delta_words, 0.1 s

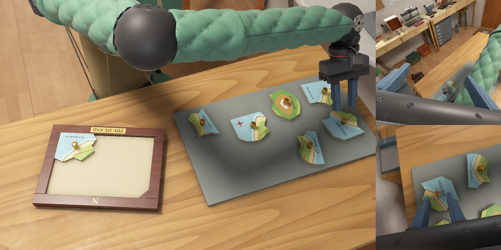R 402 839 628, 16 83 -53, -96 0 -29, 32. L 388 452 693, -22 46 -86, -81 40 43, 110. Camera 913, 0 83 56, 100 0 0

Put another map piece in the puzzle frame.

R right 5 down 16 near 12 L right 0 tipaway 0
